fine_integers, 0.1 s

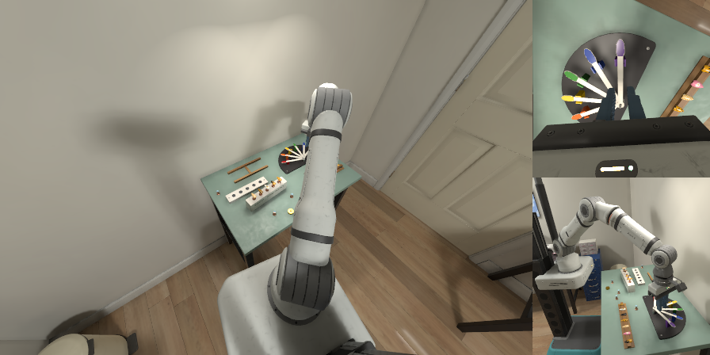R 612 -388 85, 0 0 -100, -80 -60 0, 18. Camera -4 119 706, 60 -25 -76, -39 -92 0
61189,-38841,8527,-28081,14061,18,1778

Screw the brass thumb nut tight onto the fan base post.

57863,-34947,10099,-30219,8578,160,3979
